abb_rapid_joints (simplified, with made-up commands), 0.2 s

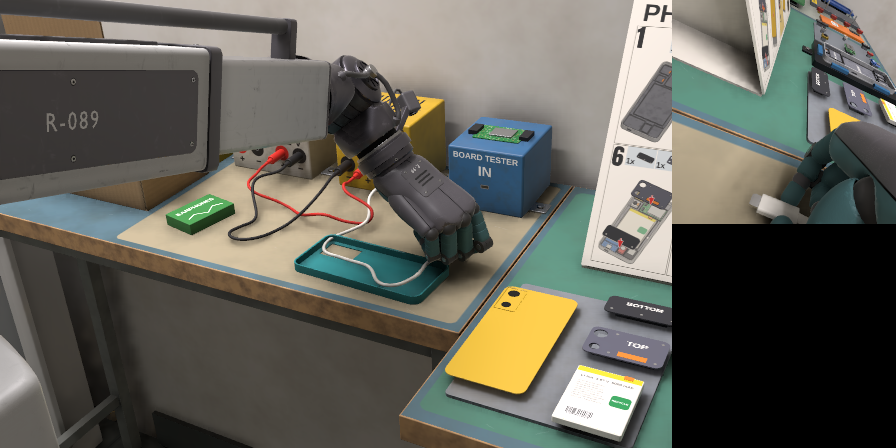R joints -3 72 179 -39 -78 122, 701 -85 2, 19 -5 -98, -25 -97 0, 0, tips 18 36 104, 19 58 104, 6 33 79, -8 29 71, -16 31 62. Torso joints 715. Base. Camera -91 -433 505, 75 48 -46, 50 -86 -8
MoveAbsJ [-3.2,72.5,179.2,-39.2,-78.3,121.7], v10, fine, tool0;
g_MoveTo 0.0;
Set_thumb [18.0,36.0,103.8];
Set_index [19.5,58.2,103.6];
Set_middle [6.4,33.2,78.8];
Set_ring [-8.1,29.2,71.1];
Set_little [-16.5,30.8,61.8];
Set_torso [714.9];
Set_base [0.0,0.0,0.0];

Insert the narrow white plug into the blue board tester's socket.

MoveAbsJ [-3.2,72.8,178.4,-39.1,-78.6,121.5], v30, fine, tool0;
Set_thumb [18.0,38.0,102.7];
Set_index [19.6,54.1,101.6];
Set_middle [6.4,32.2,74.8];
Set_ring [-8.1,28.2,67.1];
Set_little [-16.4,30.0,59.0];
Set_base [0.1,0.1,0.0];
